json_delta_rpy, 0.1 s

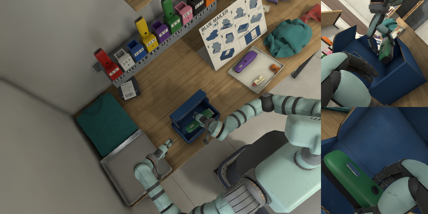R 433 141 103, 21 1 -98, 97 9 21, 41, tips 15 12 105, 18 65 105, 3 66 105. L 410 353 120, 13 -40 -91, -28 86 -42, 53, tips 13 -6 105, 18 -72 106, 4 -72 105. Base. Camera 146 317 1268, 38 -5 -92, -56 -81 -19

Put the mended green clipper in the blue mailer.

{"right": {"position": {"x": 12.2, "y": 3.2, "z": -10.9}, "grip": 0.32}}
